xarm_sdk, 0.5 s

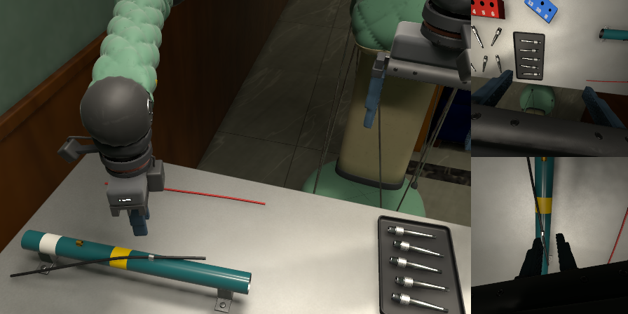R 1014 -331 992, -1 0 -100, -91 -43 0, 22. L 893 24 1192, 0 0 -100, 0 -100 0, 110. Camera 1381 -28 1515, -70 -28 -65, -37 93 1
right.set_servo_cartesian([1014.4, -331.5, 992.3, 179.8, 0.3, -64.8])
right.set_gripper_position(170)
left.set_servo_cartesian([893.2, 24.2, 1192.2, -179.8, 0.1, 0.0])
left.set_gripper_position(850)

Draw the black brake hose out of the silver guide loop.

right.set_servo_cartesian([1033.6, -337.6, 948.9, 179.8, 0.0, -69.2])
left.set_servo_cartesian([893.1, 24.1, 1192.3, -179.9, 0.0, 0.0])
